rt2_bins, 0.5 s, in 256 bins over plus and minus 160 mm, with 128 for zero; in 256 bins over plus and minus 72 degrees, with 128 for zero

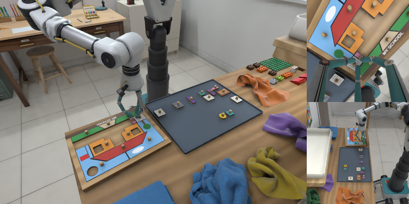R 404 -371 774, -2 -1 -100, -99 -13 2, 17, tips 0 -14 199, 14 8 199, -13 7 199. Base. Camera 912 -582 1288, -66 39 -64, 52 86 -1

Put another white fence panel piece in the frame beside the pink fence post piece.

0 139 219 129 128 127 128 225 128 126 129 128 128 128 127 129 128 128 128 128
